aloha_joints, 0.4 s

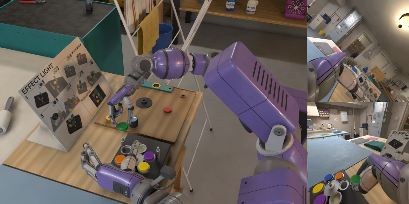R joints 128 39 -84 76 119 -60 11, 604 -55 167, -31 47 -83, 83 55 -1, 17, tips 15 25 124, 15 69 125, 7 45 63, -10 43 56. L joints 80 47 19 126 72 -81 97, 482 253 404, 47 -88 -8, -88 -47 -4, 96, tips 15 12 123, 21 -106 124, 4 -106 125, -13 -107 122. Torso joints 327. Base. Camera 210 722 986, 26 -72 -64, -94 -33 -1
[1.392, 0.828, 0.330, 2.200, 1.256, -1.418, 1.690, 1.00, 0.015, 0.012, 0.123, 0.021, -0.106, 0.124, 0.004, -0.106, 0.125, -0.013, -0.107, 0.122, 2.240, 0.675, -1.461, 1.332, 2.082, -1.042, 0.196, 0.18, 0.015, 0.025, 0.124, 0.015, 0.069, 0.125, 0.007, 0.045, 0.063, -0.010, 0.043, 0.056, 0.327, 0.000, 0.000, 0.000]

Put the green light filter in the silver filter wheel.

[1.392, 0.828, 0.330, 2.200, 1.257, -1.417, 1.690, 1.00, 0.015, 0.012, 0.123, 0.021, -0.106, 0.124, 0.004, -0.106, 0.125, -0.013, -0.107, 0.122, 2.185, 0.514, -1.380, 1.126, 2.186, -1.259, -0.112, 0.02, 0.015, 0.033, 0.122, 0.016, 0.061, 0.123, 0.007, 0.045, 0.063, -0.010, 0.042, 0.057, 0.327, 0.000, 0.000, 0.000]
